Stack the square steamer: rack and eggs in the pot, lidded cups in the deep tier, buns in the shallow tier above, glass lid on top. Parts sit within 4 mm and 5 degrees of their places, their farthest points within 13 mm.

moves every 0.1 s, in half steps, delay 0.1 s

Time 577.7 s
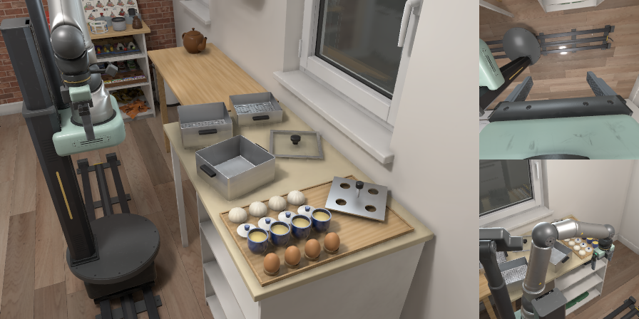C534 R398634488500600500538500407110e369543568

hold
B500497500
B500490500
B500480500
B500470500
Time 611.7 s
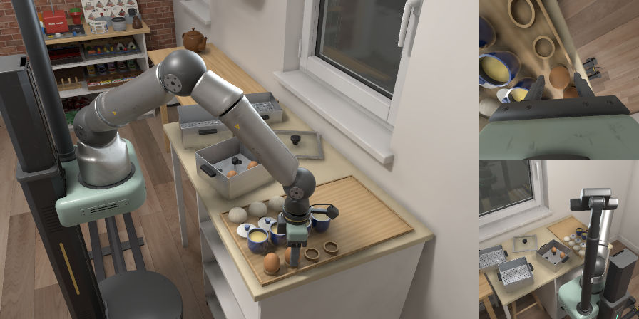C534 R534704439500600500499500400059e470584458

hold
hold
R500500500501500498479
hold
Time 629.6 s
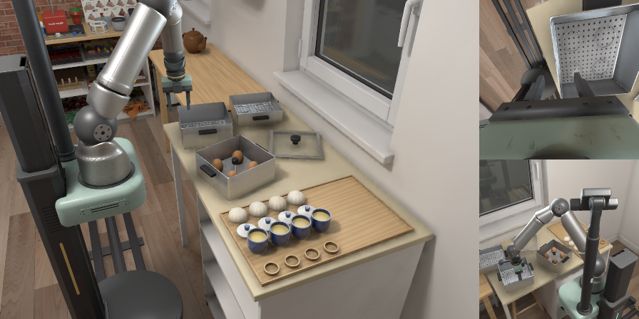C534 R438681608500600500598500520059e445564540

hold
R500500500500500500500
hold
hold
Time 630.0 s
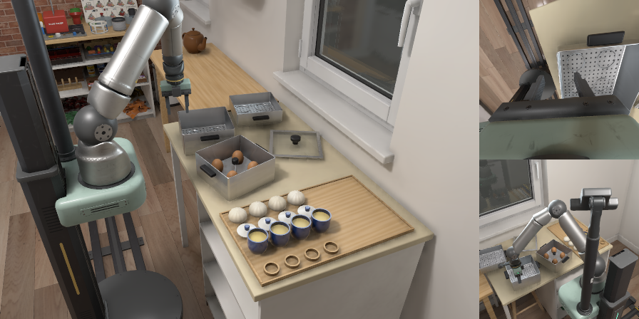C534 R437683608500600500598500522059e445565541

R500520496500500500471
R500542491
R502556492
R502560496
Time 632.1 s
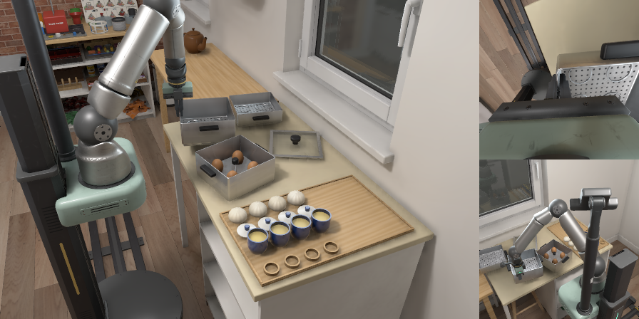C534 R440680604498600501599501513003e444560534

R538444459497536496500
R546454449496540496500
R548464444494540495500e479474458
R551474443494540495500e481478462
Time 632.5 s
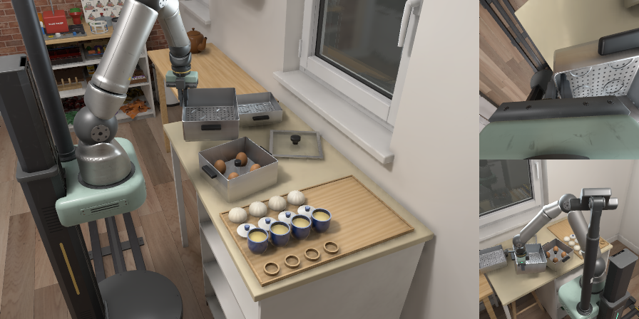C534 R447669596498600502599502489007e439553523

R553482439496540496500e479482467
R553486439495540497500e479484471
R554490437495540497500
R552494436495540497500
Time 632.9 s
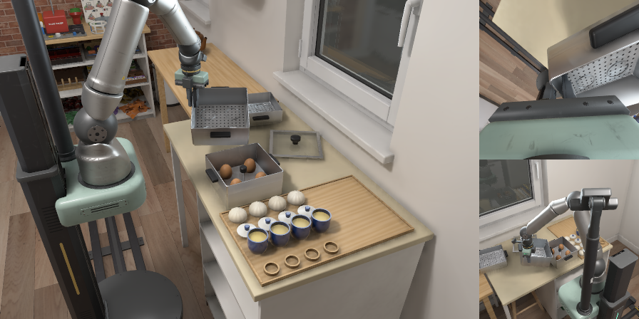C534 R458665584499600502593502462013e435549515

R555496436496542498500
R557502435496542498500
R556508432494544499500
R555518431493546501500
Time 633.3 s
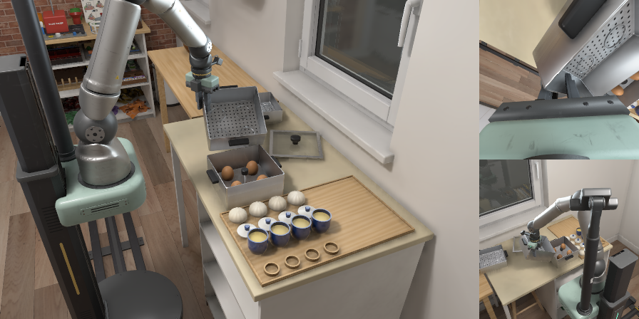C534 R469664573501600504581502442028e433547510

R555532427492548503500
R543548432489546508500
R524558447489538513500
R507554463489530517500
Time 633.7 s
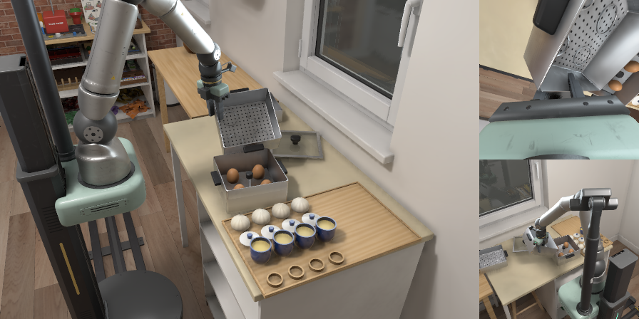C534 R479668563507600505570498428035e435548509

R499534475
R496520480493524519500
hold
hold
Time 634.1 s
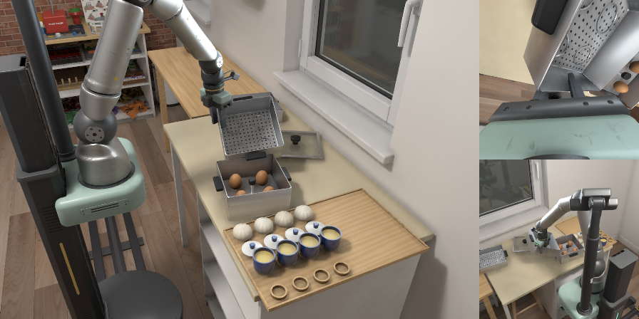C534 R480672561508600502568496427036e436549510

hold
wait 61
R496514487497514519500
R494512490497504519500
R496508494496494516500
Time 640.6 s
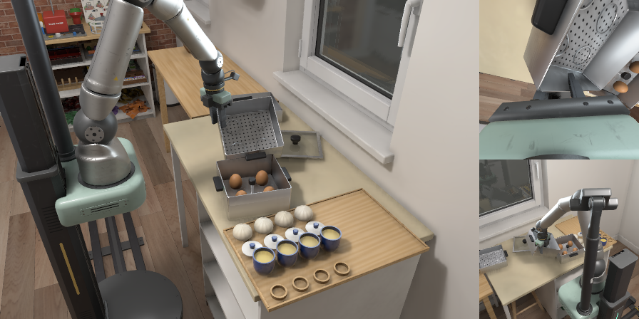C534 R480672561504600501570498429036e438550510

R499504497497486510500
R500502500499480506500
R500502500499478506500
R498502499499476506500
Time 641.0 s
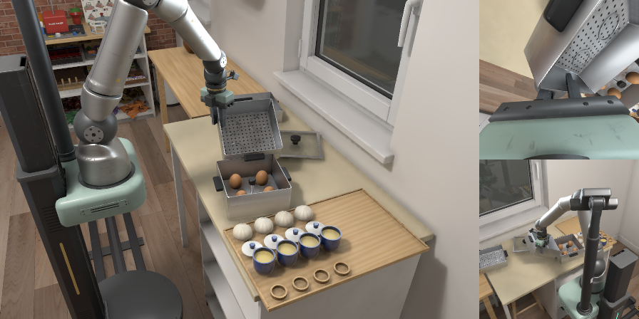C534 R480672562502600500583499444024e440550509

R498502499498474504500
R500502500499474502500
R500502500501474503500
R500500500501474503500
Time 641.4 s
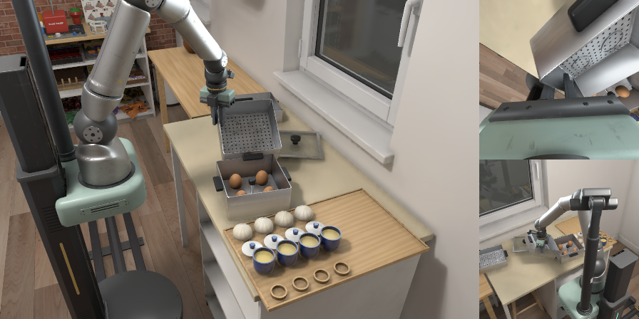C534 R480672562501600500594499465015e442551508

R499500502499474502500e513506488
R499502502500472500500
R501500503500472500500
R501500503500472500500
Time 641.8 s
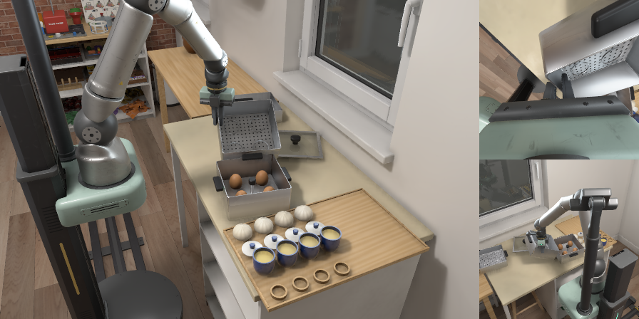C534 R480672562500600500599500487009e444552506

R501500503500472500500
R499500502500472500500
R499500502500474500500
R499498506500480500500
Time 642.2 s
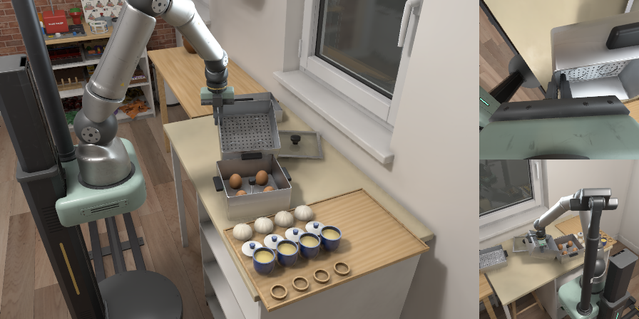C534 R480672563500600500599500511004e446553505

R497498510501488498500
R497498514503494499500
R496498516
hold
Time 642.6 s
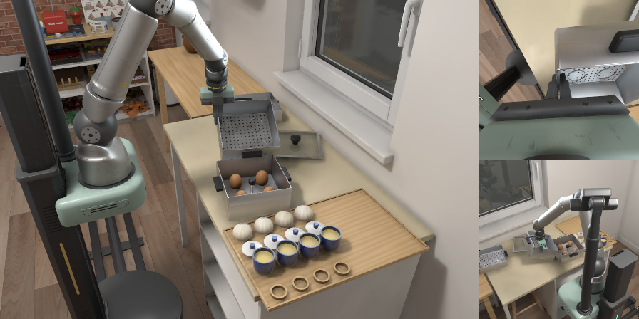C534 R479672565499600499599501517003e447554505

hold
hold
hold
R494502508
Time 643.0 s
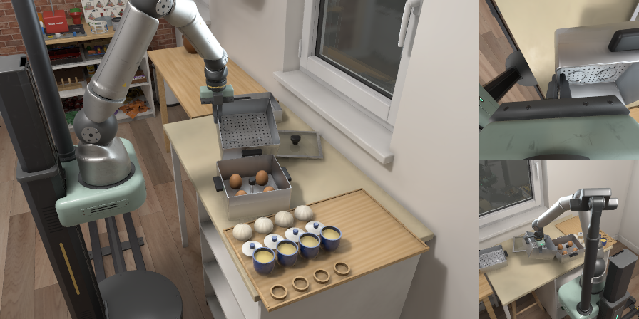C534 R479672566499600500598501518003e447554505

R484504519499502497500
R472504533
R465504543498500499500
R462506548491500496500
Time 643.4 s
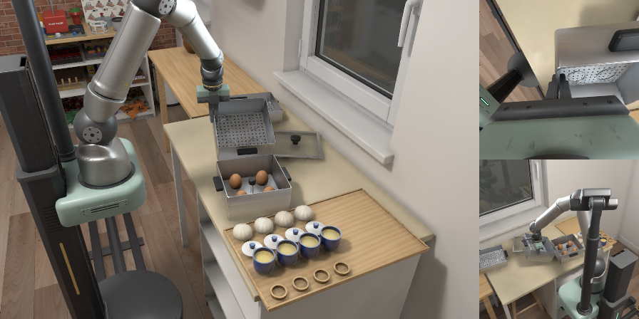C534 R474673571499600499599502517003e447554509

R457508550484498492500
R454508551481498493500
R455506554483498494500
R455506554483498494500
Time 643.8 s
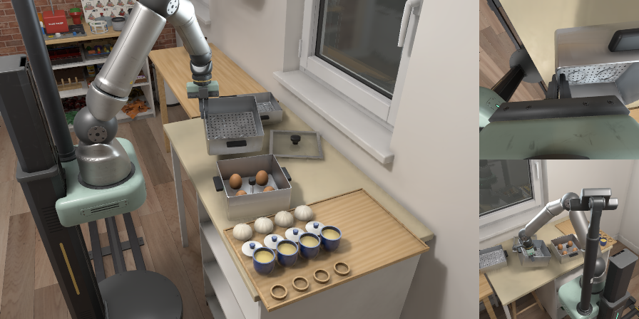C534 R463675584502599484599501517003e448559525

R454506551483500494500
R454508551482500496500
R456508552482498496500
R456510552481498493500
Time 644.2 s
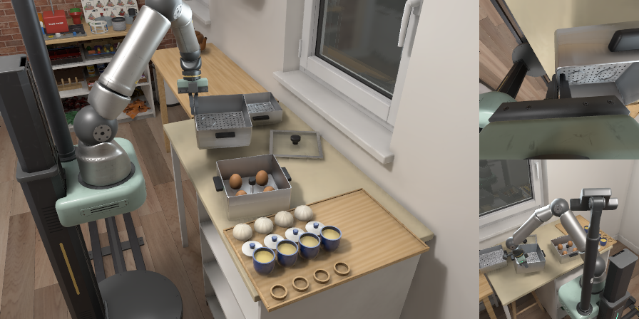C534 R453678595504595470599502517003e447567541

R454512551481498493500e491546572
R457516550482498496500
R458520548484500496500
R459528547489500495500
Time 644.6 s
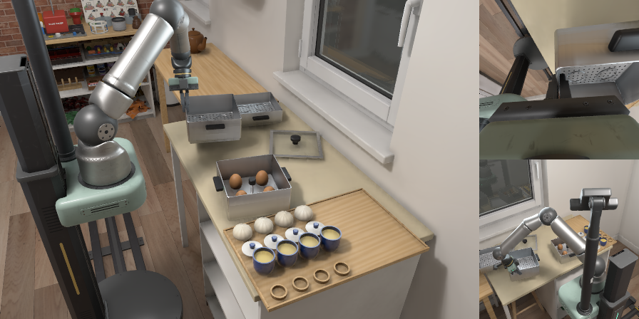C534 R444681605506591458598502518003e446575553

R465536543494500495500
R477538529
R488534514
R497518505
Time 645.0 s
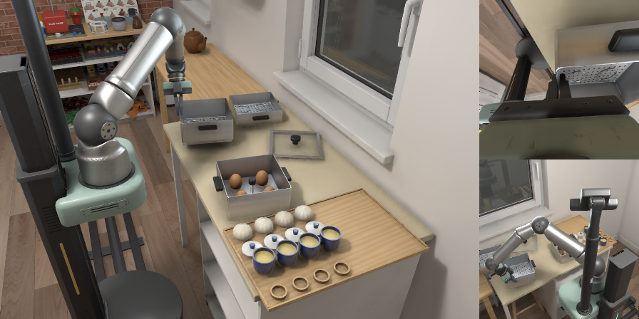C534 R437690613507589454598501517003e443587566

hold
R500496500
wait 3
R500496500
R500494500
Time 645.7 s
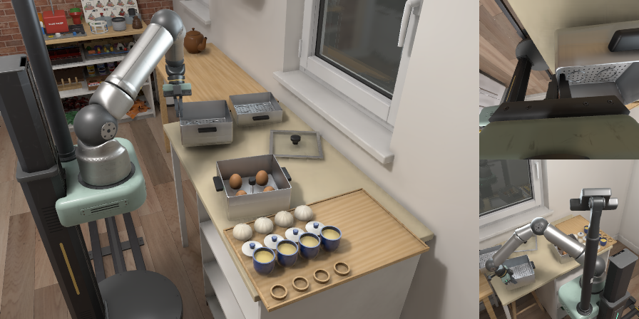C534 R437691614507589455598501517003e443587566

hold
hold
hold
R502508501
R502520501498500495500
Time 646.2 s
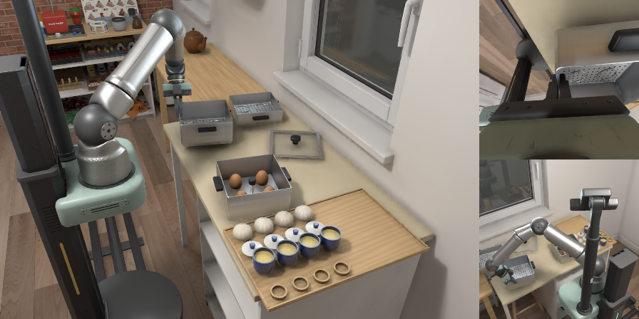C534 R437691614507589455598501517003e443588566

R502522501
R500514500498500495500
R503506499
hold
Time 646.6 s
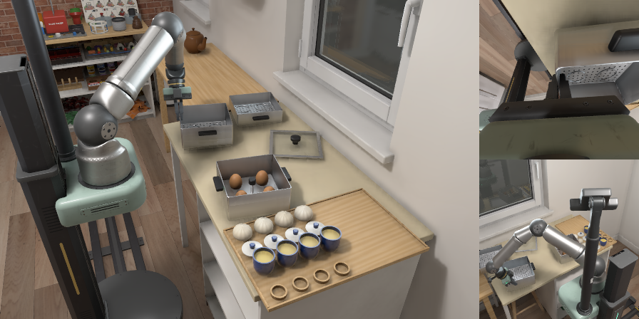C534 R437695614508588454598500517003e442590568

hold
R500496500
R500496500499500497527
hold
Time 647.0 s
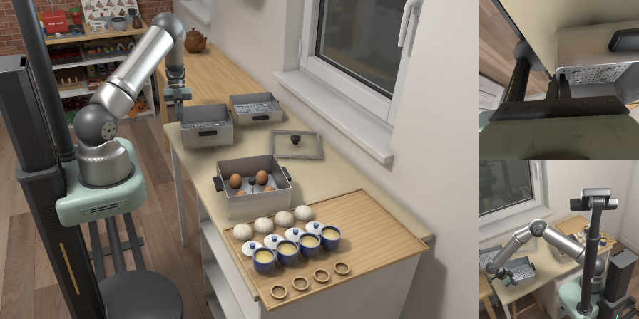C534 R437695614508588454598500517023e442590568

hold
hold
R500496500
R500474500
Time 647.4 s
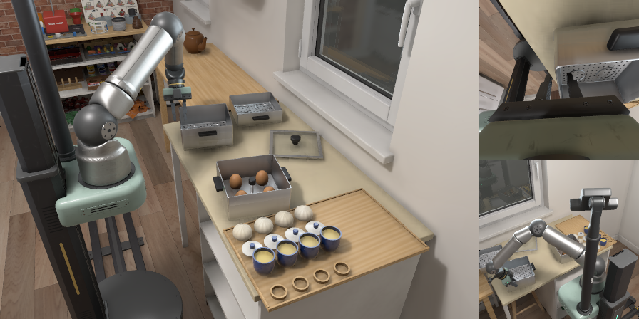C534 R437695614509588454598499517030e442590568

R502448496
R510426485501506498500
R523418471504514497500
R535434457507522495500
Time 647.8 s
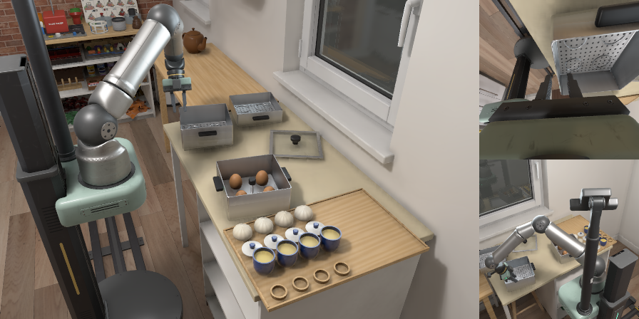C534 R440680610508589455599497512030e441579561

R542460447510530494500e517446435
R544482444510534494500
R547494441510534494500
R545500442510532494500
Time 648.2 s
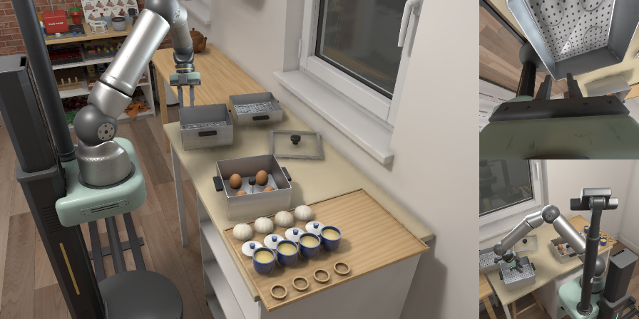C534 R450674598502592461599492488030e444569547

R547504441510534494500
R549506442510534494500
R549506442510534494500
R547506441512534495500
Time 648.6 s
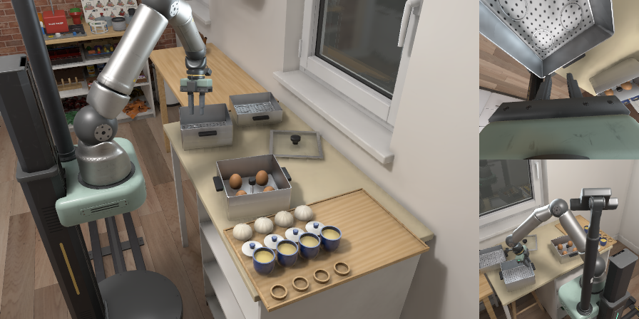C534 R460676585497595468592490462030e446562536

R547506441512532495500
R549504442510532494500
R549504442510534494500
R549506442510534494500
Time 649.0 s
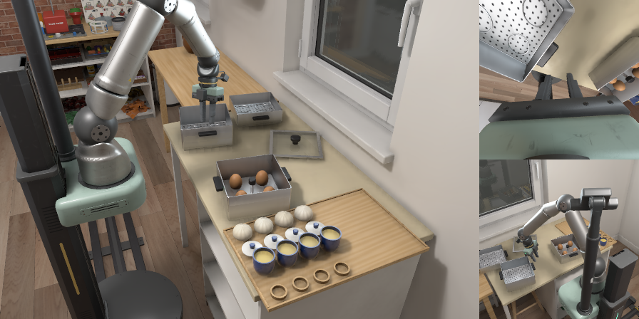C534 R470677574495597476580490441030e446559528

R549506442510534494500
R549506442510532494500
R549506442511532492500
R549506442511534492500e504494460
